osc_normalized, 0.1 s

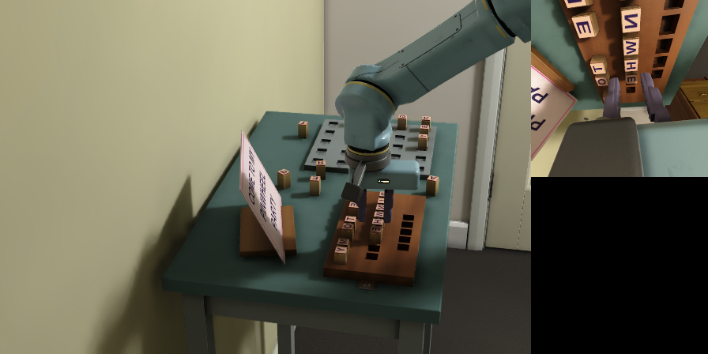R 548 232 881, 0 0 -100, -99 -12 0, 27. Camera 405 1307 1516, 24 -85 -47, -97 -25 -4

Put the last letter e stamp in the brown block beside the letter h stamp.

[0.049, -0.058, 0.001, -0.001, 0.000, 0.167, 0.25]
